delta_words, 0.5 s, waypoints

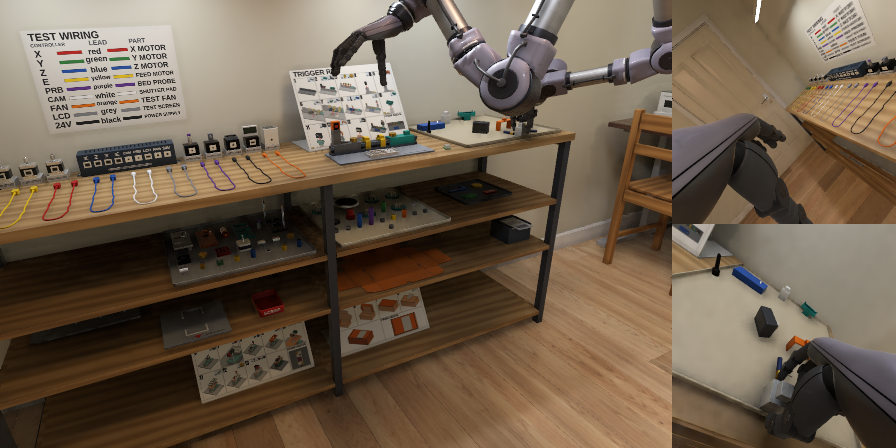R 656 352 1622, 0 100 -1, -27 0 96, 29, tips 15 16 124, 23 76 125, 5 44 74, -11 40 66, -27 38 59. L 50 96 1083, -24 97 -10, 95 25 16, 96, tips 15 12 123, 26 -105 124, 5 -106 125, -16 -106 122, -40 -102 103. Base. Camera 1236, -2 39 92, 100 5 0

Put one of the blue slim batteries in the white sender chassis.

R left 1 down 2 tipaway 0 open 1t500500500i500500500m500500500r500500500l500500500 L right 0 B500500500
